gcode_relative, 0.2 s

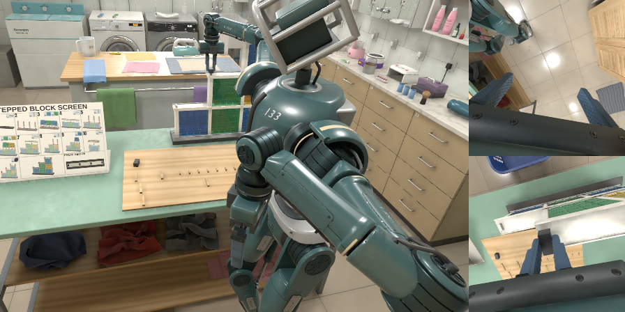R 118 -764 372, 0 0 -100, -100 -3 1, 19. L 238 302 373, 0 -1 -100, 57 82 -1, 110. Base. Camera 408 738 855, -24 -81 -53, -97 24 7

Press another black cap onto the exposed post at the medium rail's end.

T1 G91 G1 X0.2 Y-0.1 Z-7.2 A0.0 B0.0 C0.0 S0.1
